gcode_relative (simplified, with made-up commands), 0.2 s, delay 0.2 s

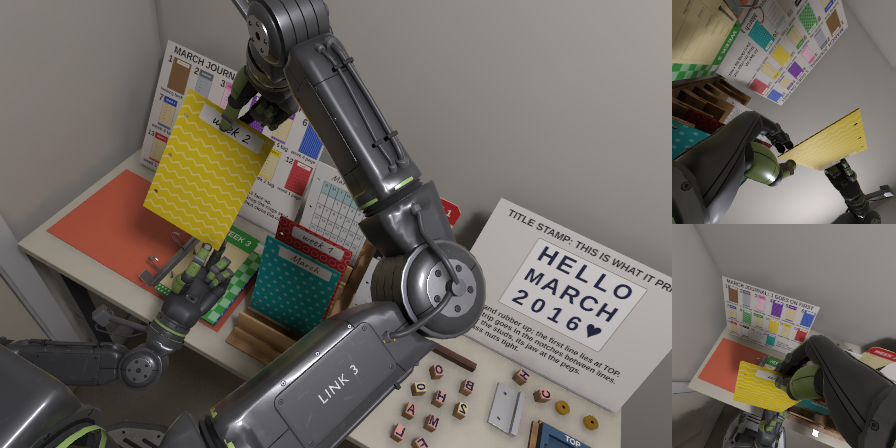R 479 -16 408, -31 42 -85, 94 -2 -35, 0, tips 14 42 124, 25 51 126, 5 53 125, -10 42 56, -22 41 51. L 398 -35 215, 42 -17 89, -91 -11 40, 15, tips 15 -30 124, 24 -59 125, 7 -62 125, -10 -40 66, -21 -40 59. Base. Camera 62 -296 824, 62 13 -77, 42 -89 19

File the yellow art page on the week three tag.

T2 G91 G1 X0.6 Y0.2 Z0.7 A0.0 B0.0 C0.0 S4.0
T2 M100 (thumb) 0.0 -0.9 1.0
T2 M100 (index) 0.1 4.1 0.1
T2 M100 (middle) 0.0 2.5 1.0
